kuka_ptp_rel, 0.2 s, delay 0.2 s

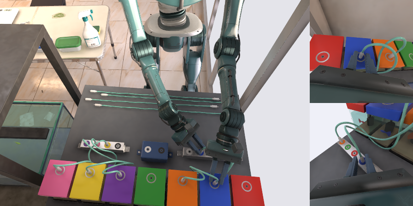R joints 31 -12 -15 51 38 -38 -50, 617 68 60, 56 62 -56, 74 -67 0, 22. L joints 49 -10 1 40 9 -36 -20, 755 87 153, 79 -25 -57, -31 -95 0, 22. Torso joints 482. Base. Camera 907 -117 881, -53 1 -85, 3 100 -1

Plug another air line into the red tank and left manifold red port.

R: PTP_REL {A1 -2.79, A2 1.29, A3 -0.33, A4 7.22, A5 -2.37, A6 -3.84, A7 3.16}
L: PTP_REL {A1 -4.14, A2 -0.02, A3 -0.47, A4 9.51, A5 -0.82, A6 -5.45, A7 0.55}
